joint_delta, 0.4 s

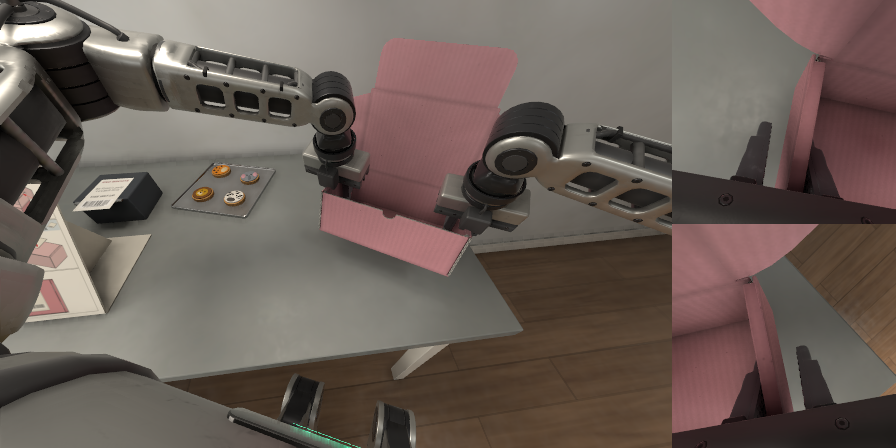R joints 82 37 -81 113 71 -97 83, 440 -130 99, 24 -7 -97, -17 -98 3, 26. L joints 105 32 -108 103 86 -73 61, 483 110 103, 25 0 -97, -18 -98 -5, 26. Torso joints 328. Base. Head 15 48. Camera 117 20 420, 65 17 -74, 25 -97 0

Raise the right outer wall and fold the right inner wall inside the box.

R507507523490539496489499 L505506518485541485470499 B500500500
